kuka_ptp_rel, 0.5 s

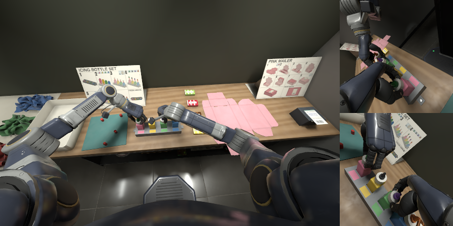R joints 26 43 -82 97 19 -73 43, 474 7 118, -1 0 -100, 93 37 -1, 27, tips 14 26 124, 24 68 125, 6 68 125, -10 41 58, -21 40 52. L joints 45 65 -89 72 103 -77 -85, 473 159 117, 1 0 -100, 27 96 1, 27, tips 15 -25 124, 24 -67 125, 6 -68 125, -9 -41 57, -21 -41 52. Torso joints 719. Base. Camera 106 -5 710, 57 -4 -82, -7 -100 0

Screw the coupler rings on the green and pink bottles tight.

R: PTP_REL {A1 -16.74, A2 -1.85, A3 9.72, A4 -6.03, A5 -13.77, A6 -21.03, A7 30.55}
R: GRIP(12.4)
R: SET_thumb({thumb_x -0.4, thumb_y -3.6, thumb_z 1.2})
R: SET_index({index_x 0.5, index_y 2.0, index_z 1.1})
R: SET_middle({middle_x 0.4, middle_y 2.0, middle_z 1.2})
R: SET_ring({ring_x -0.9, ring_y 0.7, ring_z -0.5})
R: SET_little({little_x -0.3, little_y 0.8, little_z -1.0})
L: PTP_REL {A1 -13.58, A2 3.76, A3 0.14, A4 -14.14, A5 1.98, A6 -16.86, A7 -28.63}
L: GRIP(11.7)
L: SET_thumb({thumb_x 0.0, thumb_y -1.7, thumb_z -0.1})
L: SET_index({index_x 0.4, index_y 0.1, index_z 0.8})
L: SET_ring({ring_x -0.6, ring_y -2.5, ring_z -1.5})
